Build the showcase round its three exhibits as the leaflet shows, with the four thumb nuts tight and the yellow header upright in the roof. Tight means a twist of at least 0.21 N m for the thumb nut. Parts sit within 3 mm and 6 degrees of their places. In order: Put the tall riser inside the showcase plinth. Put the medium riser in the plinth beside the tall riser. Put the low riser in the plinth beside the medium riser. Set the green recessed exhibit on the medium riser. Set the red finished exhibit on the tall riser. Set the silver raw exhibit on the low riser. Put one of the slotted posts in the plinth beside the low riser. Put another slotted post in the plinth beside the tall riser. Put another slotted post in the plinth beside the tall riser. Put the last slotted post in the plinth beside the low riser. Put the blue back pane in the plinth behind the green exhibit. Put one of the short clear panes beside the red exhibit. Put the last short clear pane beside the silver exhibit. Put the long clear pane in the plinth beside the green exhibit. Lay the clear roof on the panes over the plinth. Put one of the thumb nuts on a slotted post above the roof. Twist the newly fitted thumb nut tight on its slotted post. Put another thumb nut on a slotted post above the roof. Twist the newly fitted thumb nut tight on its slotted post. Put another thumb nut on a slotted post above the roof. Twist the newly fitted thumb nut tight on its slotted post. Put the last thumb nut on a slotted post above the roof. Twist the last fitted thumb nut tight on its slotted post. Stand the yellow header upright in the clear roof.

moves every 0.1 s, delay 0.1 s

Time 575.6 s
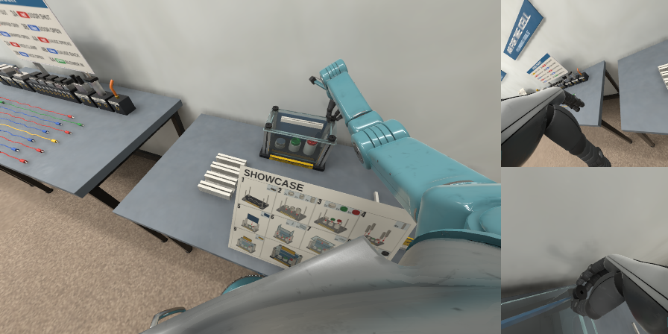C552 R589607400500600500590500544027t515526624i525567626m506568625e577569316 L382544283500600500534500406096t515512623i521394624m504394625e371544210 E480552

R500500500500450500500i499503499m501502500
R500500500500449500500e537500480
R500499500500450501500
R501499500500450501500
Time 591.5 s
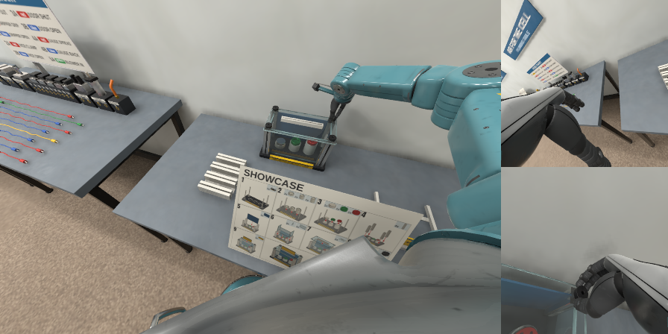C552 R589607399500600501570500571018t511531623i525562625m507567625e597537315 L382544283500600500535500406096t515512623i521394624m504394625e371544210 E480552

hold
R502500497499502500500t504515495m499487495
hold
Rt502516495i497491497
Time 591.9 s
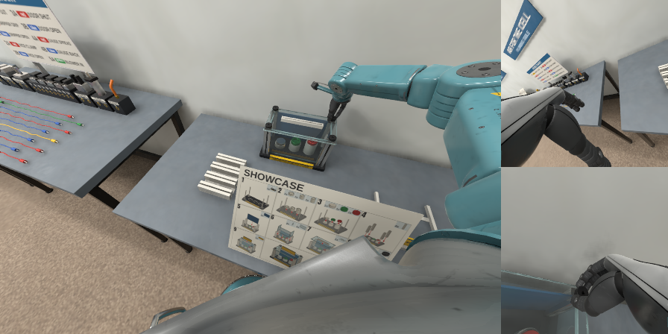C552 R589606400500600501573500568017t519532623i525562625m507567626e596537316 L382544283500600500535500406096t515512623i521394624m504394625e371544210 E480552

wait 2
Rt501508498i499495499m499493498
Rt501500500i501500500m500499500
Rt500499500i500501500m500501500
Rt500498500i500502500m500501500
Rt500498500m500502500
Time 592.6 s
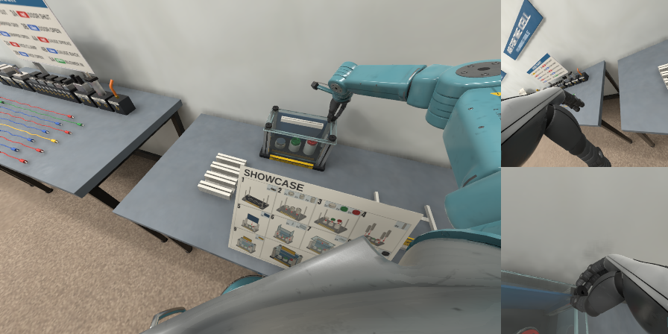C552 R589606399500600500573500568021t519531624i525564626m507569626e596537316 L382544283500600500535500406096t515512623i521394624m504394625e371544210 E480552

Rt500497500i499501500m500502500
R501500499t499491500i500509499m500507499
Rt498489500i499512499m500507499
Rt497491500i498511499m500505499
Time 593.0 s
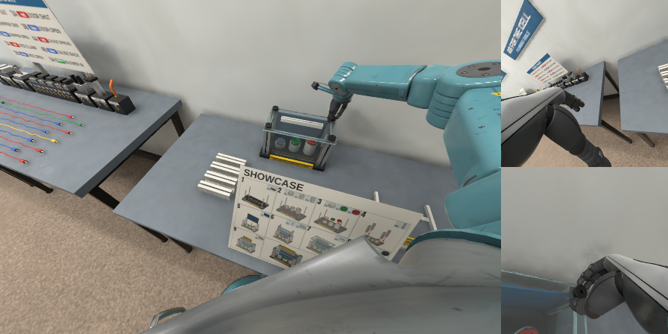C552 R589606399500600500574500567032t518525624i525570625m507574626e596537316 L382544283500600500535500406096t515512623i521394624m504394625e371544210 E480552

Ri499504500
hold
hold
Rt499499500
Ri500499500
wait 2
